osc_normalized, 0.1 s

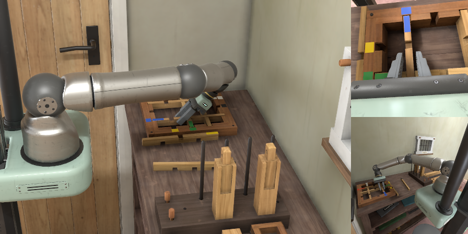R 444 352 29, -68 -1 -74, -1 100 0, 26. Base. Camera 157 -1336 1041, 14 85 -51, 99 -15 1

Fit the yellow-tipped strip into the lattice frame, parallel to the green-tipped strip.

[0.000, -0.001, 0.037, 0.000, 0.000, 0.000, 0.54, 0.000, 0.000, 0.000]
